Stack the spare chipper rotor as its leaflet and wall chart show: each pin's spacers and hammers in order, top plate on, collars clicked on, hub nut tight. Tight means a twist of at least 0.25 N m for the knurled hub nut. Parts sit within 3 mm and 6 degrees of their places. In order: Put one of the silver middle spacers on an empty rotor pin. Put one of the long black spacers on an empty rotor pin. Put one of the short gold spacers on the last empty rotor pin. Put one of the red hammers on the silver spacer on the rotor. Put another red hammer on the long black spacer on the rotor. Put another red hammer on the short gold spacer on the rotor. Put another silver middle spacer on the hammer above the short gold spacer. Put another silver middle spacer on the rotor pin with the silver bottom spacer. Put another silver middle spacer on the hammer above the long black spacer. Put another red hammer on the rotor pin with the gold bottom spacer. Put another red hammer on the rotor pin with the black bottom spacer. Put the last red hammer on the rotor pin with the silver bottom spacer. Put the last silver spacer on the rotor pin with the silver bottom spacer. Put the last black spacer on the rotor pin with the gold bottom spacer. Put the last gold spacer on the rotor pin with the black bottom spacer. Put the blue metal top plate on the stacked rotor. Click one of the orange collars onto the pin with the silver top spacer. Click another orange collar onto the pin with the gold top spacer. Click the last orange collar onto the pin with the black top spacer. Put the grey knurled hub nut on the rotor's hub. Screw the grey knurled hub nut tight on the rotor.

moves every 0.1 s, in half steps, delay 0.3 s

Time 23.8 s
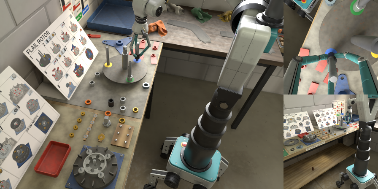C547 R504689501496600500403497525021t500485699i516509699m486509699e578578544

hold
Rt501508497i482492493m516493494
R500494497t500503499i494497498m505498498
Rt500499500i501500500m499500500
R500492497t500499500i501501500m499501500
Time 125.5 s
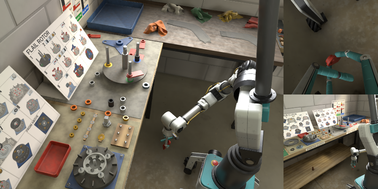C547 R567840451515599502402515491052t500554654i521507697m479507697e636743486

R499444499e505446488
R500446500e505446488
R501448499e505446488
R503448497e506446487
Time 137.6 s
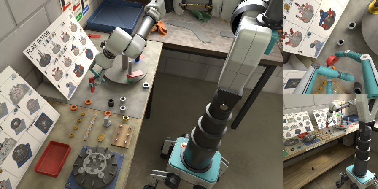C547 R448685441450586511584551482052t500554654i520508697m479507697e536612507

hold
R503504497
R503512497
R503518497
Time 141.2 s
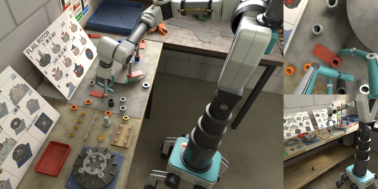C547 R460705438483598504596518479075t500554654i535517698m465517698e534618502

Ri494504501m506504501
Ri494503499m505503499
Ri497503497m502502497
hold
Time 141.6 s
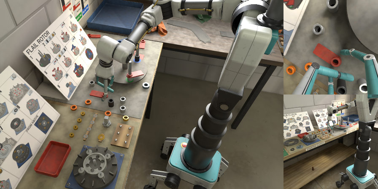C547 R460704438482598504596518480073t500554654i532519701m468519701e534617502

hold
R501486499i509497501m492497501
R501468499i513495502m489495502
R496450499500500497500
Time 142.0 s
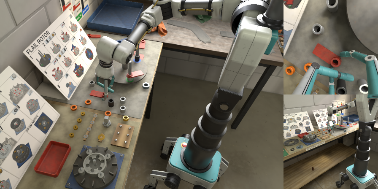C547 R460704438483598504596518480070t500554654i528520698m471520698e534618502

R490442499498500493500i499501500m501501500
R480436501496500483500i494503500m505503500
R472436504495500476500i494502500m505503500
R472442504496502475500
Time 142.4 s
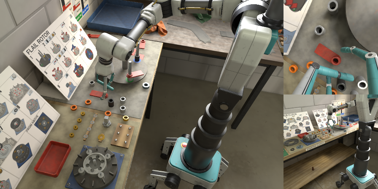C547 R460699438483599504596517479080t500554654i540516700m461515700e534616502

R479456500495500479500i498500500e476470461
R489474498498500487500m501500500e485478475
R496486499
hold
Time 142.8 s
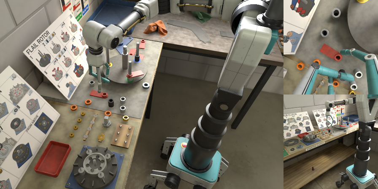C547 R456690439496600501598504479074t500554654i534518700m466519700e530609498

hold
hold
hold
Rt500495507i503502500m498502500
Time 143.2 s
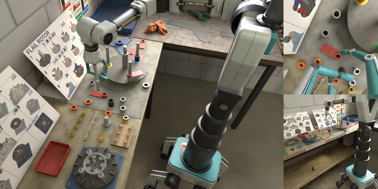C547 R455687439500600500598500479074t500554654i533519700m467519700e528607495

Rt500471528i515509503m485509503
Rt500415550i532519503m467519503
Rt500385538i540523500m460523500
Rt500394510i533519496m467519496
Rt500439493
Rt500476494
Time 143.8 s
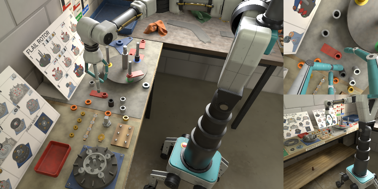C547 R455687439500600500598500479074t500512691i551529703m449530703e528606495

hold
hold
R501496499t500505500i495497500m505497500
Rt500511500i490494500m510494500
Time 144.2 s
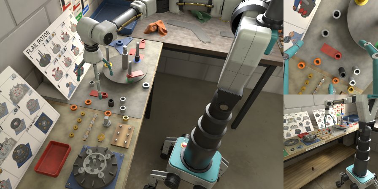C547 R455687439500600500598500479175t500404700i583548700m417548700e528607495

Rt500511500i490494500m510494500
Rt500511500i490494500m510494500
Rt500511500i490494500m510494500
Rt500511500i490494500m510494500
Rt500511500i490494500m510494500
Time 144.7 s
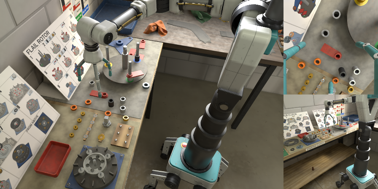C547 R455687439500600500598500479157t500415700i573542700m426542700e528606495

Rt500511500i490494500m510494500
Rt500511500i490494500m510494500
R500498497t500511500i490494500m510494500
R496498499500500503500t500511500i490494500m510494500
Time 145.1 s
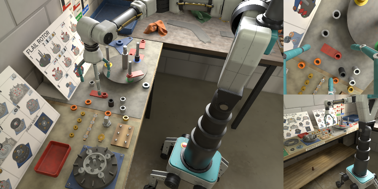C547 R455687439500600500598500479127t500430700i560534700m440535700e528606495

R490502499502502507500t500511500i490494500m510494500
R482520502504502517500t500511500i489494499m510494500
R476542503507502525500t500512492i489494489m510494489
R476564503505502527500t500512481i489494478m511494479
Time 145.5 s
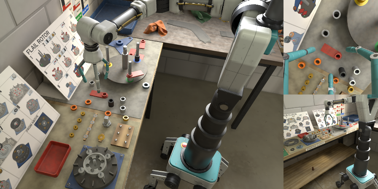C547 R455687439500600500598500479096t500445700i547527700m453527700e528606495

R479578502505502524500t500512471i491495472m509495471
R486574501502502515500t500506495i497499500m504498500
R492560500t500512495i488493495m512493495
R496536499t500502496i499500498m501500498
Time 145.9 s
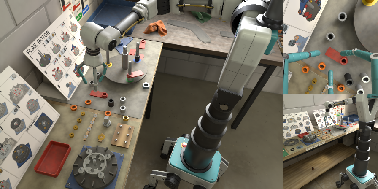C547 R450693440488599503597512478060t500462690i530517687m469518687e529610496

Rt500507491i491494489m510495489
R501502499501500501500t500513492i485491490m516491489
R501498499t500496496i506503496m494503496
Rt500500498i503502499m497502499
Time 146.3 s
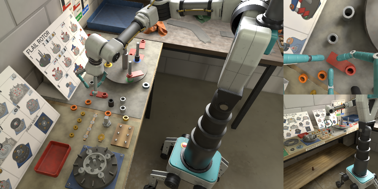C547 R448704441482598504596518477035t500475674i520512674m480512675e531617496

Rt500494500i509505501m491505501
Rt500494500i507504500m493504500
Ri507504500
hold
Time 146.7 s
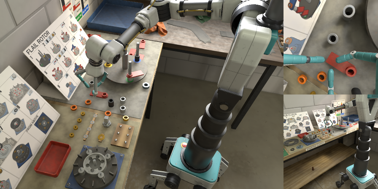C547 R448705441481598504595519477034t500476668i520511668m480511668e531617496

hold
R501508499
R501522499
R503530497
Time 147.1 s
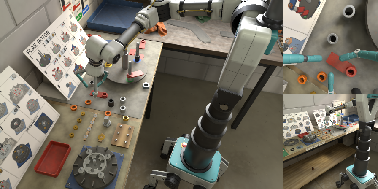C547 R448705441481598505595519477048t500470668i526515668m474515668e531617496

R501528496
R501524496
R500520497
R501514499
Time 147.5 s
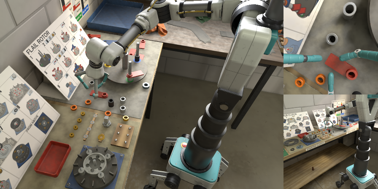C547 R448708441482598505596519477048t500470668i526515668m474515668e531618495

hold
hold
hold
R500500497t500501500i499500500m501499500
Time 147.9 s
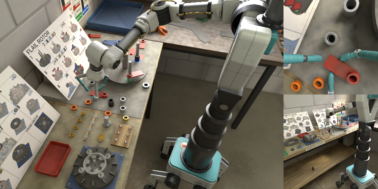C547 R448712441482598505595519477048t500470668i526515668m474515668e531621494

R500502497t500507500i494497500m506496500
R500504497t500512500i490494500m510494500
R501504499t500511500i490494500m510494500
R501504499t500500498i496499498m503499498
R501504499500502500500t500502495i490496493m510497493
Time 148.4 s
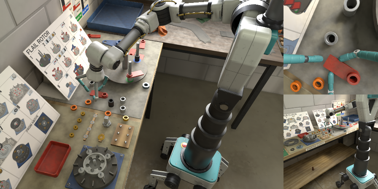C547 R448712441481598505595519477039t500475668i523513668m477513668e531621494

Rt500507492i484493489m516493489
Rt500509493i482492490m518492490
Rt500505497i482494491
Rt500501500i483496492m518496492
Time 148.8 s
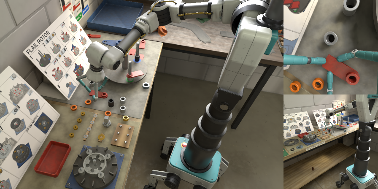C547 R448713441482598504595519477032t500482664i522509667m478509666e531621494

R500490497
R500480497
R501468499
R501458499e496474507
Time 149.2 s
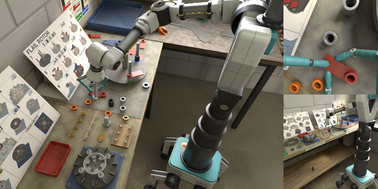C547 R448713441481598505595519476026t500489659i522505665m478506665e531622494

R501454499
R501454499
R503468497
R501480499
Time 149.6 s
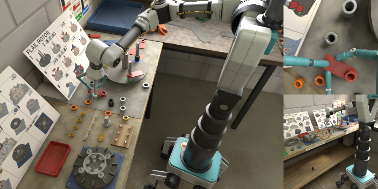C547 R448708441481598505595519476025t500489659i522505665m478505665e531619495

hold
hold
hold
R508476510
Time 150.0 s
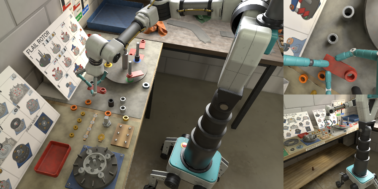C547 R448703441481598504595519476025t500489659i522505665m478505665e531616496

R515452525
R531424552500506497500
R545410576497512494500
R555402594497516494500
R560402601497518494500e557448592
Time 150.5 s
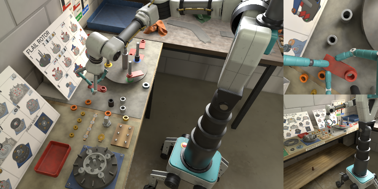C547 R449700442481598505595519476025t500489659i522505665m478505665e531614498

R561402605498518493500e561444588
R561402605498518493500e562442581
R561404605498516493500
R563408606498516493500
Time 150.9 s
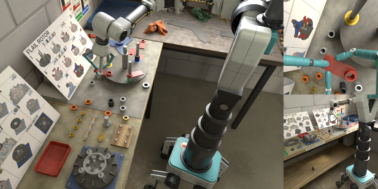C547 R457685457483599504593517469025t500489659i522505665m478505665e539606513

R567428613497516492500
R571452621498518490500
R572488623500518492500
R568516619498518493500e592504557
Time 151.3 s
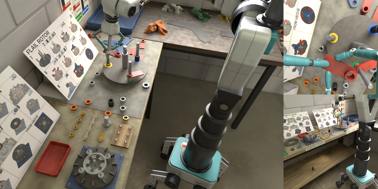C547 R468669476487599505590514459025t500489659i522505665m478505665e551597527

R558534599500516494500
R546536574500512494500
R526524540
R512510516
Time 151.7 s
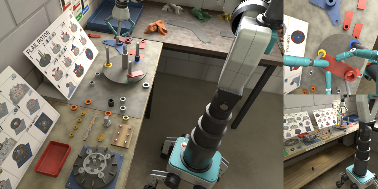C547 R480665497491600504586510450025t500489659i522505665m478505665e566595539

R504500501501502499500
hold
R501496496
hold
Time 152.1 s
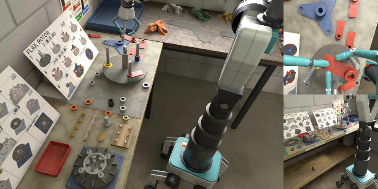C547 R486670507493600504583508445025t500489659i522505665m478505665e574597542

R500496497
hold
R498496496
hold
hold
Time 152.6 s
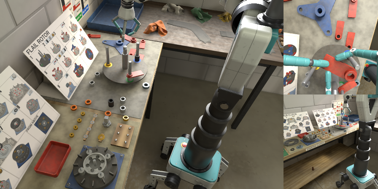C547 R486670507494600505583508445025t500489659i522505665m478505665e573597542

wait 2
R517500502499500501500
R531504504497500500500
R540510507
R537512507
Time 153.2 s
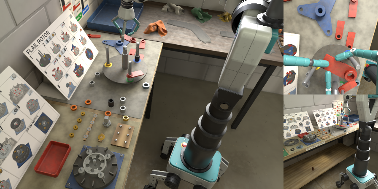C547 R485670507494600505583508445025t500489659i523505665m478505665e573597542

R524516503499500499500
R513518501
R504520498
R500518497
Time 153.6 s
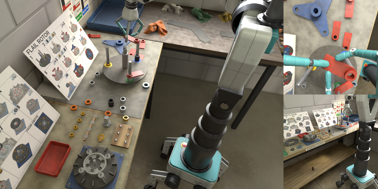C547 R491672508494600503583507445025t500489659i523505665m478505665e578598544

R500512497
R501504496
hold
hold
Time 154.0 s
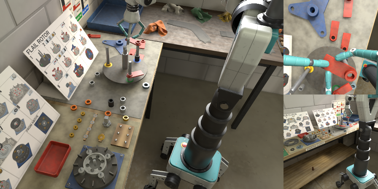C547 R492676509494600503583506445025t500489659i523505665m478505665e580600545

hold
R501514499
R501532499
R503552497
R501560496e501524499
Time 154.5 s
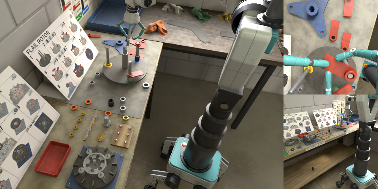C547 R492677508494600503583506445025t500489659i523505665m478505665e580600545

R501562496e501524499
R500558497e501520499
R501546499e501520499
R501530499
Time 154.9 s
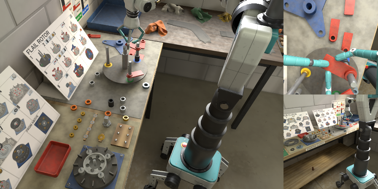C547 R492685508494600503583506445025t500489659i522505665m478505665e579604544

R503514497
hold
hold
hold
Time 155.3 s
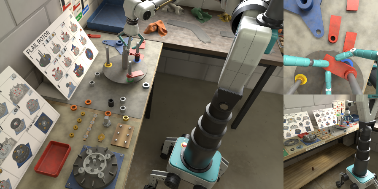C547 R492694508494600503583506445025t500489659i523505665m478505665e579607544

Rt500498501i486496493m514496493
Rt500491504i493501497m507501497
Rt500484507i502506501m498506501
Rt500484507i504511502m494508502
Rt500490504i505509502m495509502
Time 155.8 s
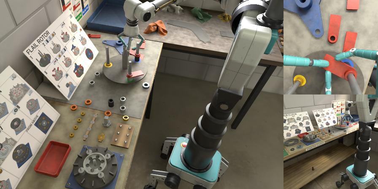C547 R492695508494600503583506445026t500488659i523505665m478505665e579607544

R500492497i503505501m497505501
R501474499t500499500m500502500
R501450501500502500500i499500500
R503430511501516501500
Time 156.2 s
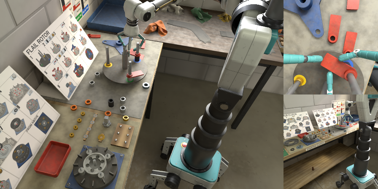C547 R492694508494600503583506445047t500470667i526514667m474513667e579607544

R507426525503532500500
R509456541504558498500
R511496553506580497500
R511532562507594498500e507512501
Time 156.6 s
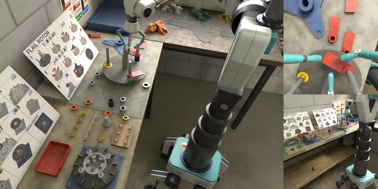C547 R492688509494600503582507443049t500470667i526516667m473515667e580605545

R513550566510600501500
R514560567511600502500
R516566569513600504500
R513564566513598506500
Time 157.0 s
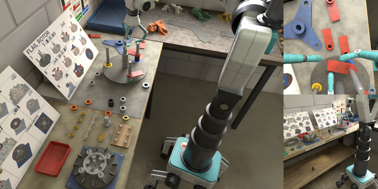C547 R494685518497600508552508415048t500470667i526515667m473515667e581604545

R513560560515594508500
R511550548512572508500
R509542535509548505500e503518497
R505526521506524503500
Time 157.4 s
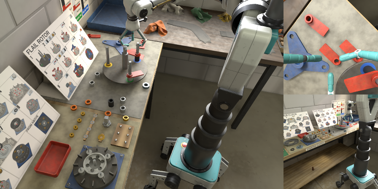C547 R497696531502599514495514401048t500470667i526515667m473515667e582609545

hold
hold
hold
hold
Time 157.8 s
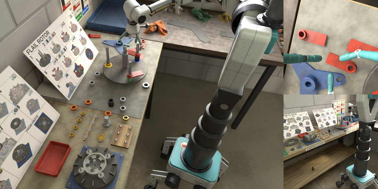C547 R498704538505598519461519410048t500470667i526515667m473515667e582612544

R501512496499498501500
R500524497
R501530499
R501526499501498501500
R500522497
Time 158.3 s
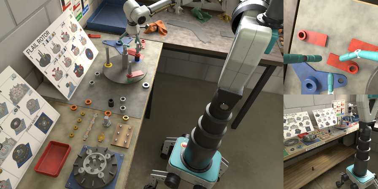C547 R498705539505598519461519410048t500470667i526515667m473515667e582613544

R501520496
hold
hold
hold
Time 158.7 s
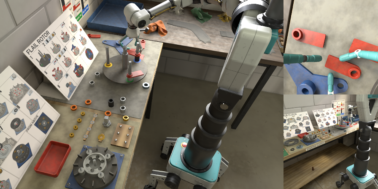C547 R498710539504598519461519410048t500470667i526515667m473515667e582615543

hold
R501500499t500506500i495497500m505497500
R501502499t500511500i490494500m510494500
R501502499t500512500i490494500m510494500
R500504497t500499499i498499499m502500499
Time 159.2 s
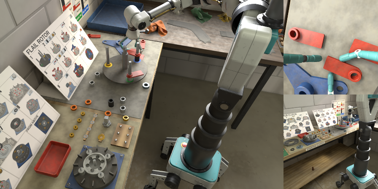C547 R498712538504598519461519410048t500470667i526515667m473515667e582616543

Rt500500497i493498495m507498495
Rt500506494i486494492m514494491
Rt500512493i482492491m518492490
R503500500
